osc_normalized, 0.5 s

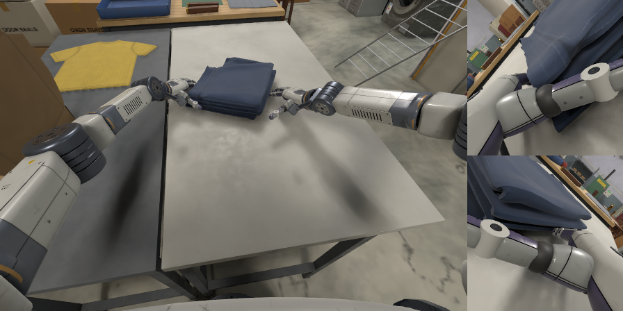R 735 -219 -5, 25 11 -96, 88 38 28, 96, tips 122 1 32, 25 131 110, 4 139 114, -16 133 108, -36 119 90. L 832 149 -19, 31 -9 -95, -83 47 -31, 96, tips 122 -2 32, 25 -131 110, 7 -135 117, -15 -134 108, -35 -118 91. Base. Head -3 52. Camera 125 -4 517, 62 -3 -78, -5 -100 0

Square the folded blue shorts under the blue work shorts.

[0.026, 0.070, 0.000, 0.000, 0.000, 0.000, -1.00, 0.000, 0.000, 0.000, -0.007, 0.000, 0.000, 0.000, 0.000, 0.000, 0.000, 0.000, 0.000, 0.000, 0.000, 0.000, -0.002, -0.002, 0.000, 0.000, 0.000, 0.000, -1.00, 0.000, 0.000, 0.000, -0.007, -0.007, -0.012, 0.000, 0.000, 0.000, 0.000, 0.000, 0.000, 0.000, 0.000, 0.000, 0.000, 0.000, 0.000, 0.000, 0.000]
